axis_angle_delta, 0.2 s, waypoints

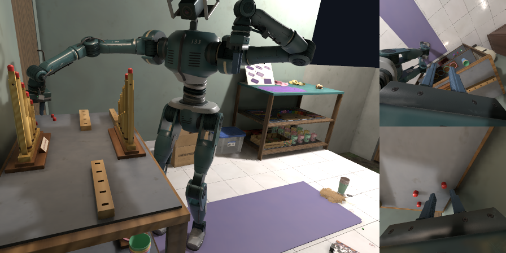R 508 -576 70, -7 -31 -95, 98 -21 -1, 34. L 316 315 365, 0 0 -100, 100 2 0, 31. Base. Camera 1231 541 456, -87 -37 -33, -42 90 8

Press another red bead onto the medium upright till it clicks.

right position: 0.2 -1.1 -1.0; rotation: -0.88 0.08 0.46 1.6
left position: 0.0 0.0 0.0
base: 0.0 0.0 0.0
